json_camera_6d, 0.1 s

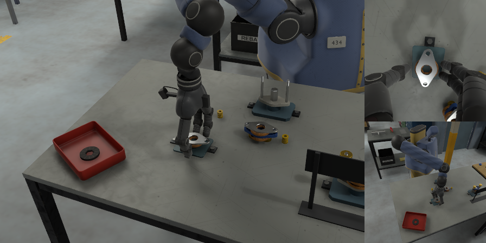R 33 50 1182, 9 80 60, 41 -58 71, 70, tips 0 -47 175, 15 46 177, -15 45 177. Base. Camera 773, -8 -80 -59
{"arm": {"position": [0.033, 0.050, 1.182], "rotation": [-0.907, -0.185, 0.378, 0.411, -0.576, 0.707], "gripper": 0.070, "thumb": [0.000, -0.047, 0.175], "index": [0.015, 0.046, 0.177], "middle": [-0.015, 0.045, 0.177]}, "base": [0.000, 0.000, 0.000]}

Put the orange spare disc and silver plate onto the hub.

{"arm": {"position": [0.033, 0.051, 1.182], "rotation": [-0.907, -0.185, 0.377, 0.411, -0.576, 0.707], "gripper": 0.063, "thumb": [0.000, -0.041, 0.177], "index": [0.015, 0.042, 0.179], "middle": [-0.015, 0.041, 0.179]}, "base": [0.000, 0.000, 0.000]}
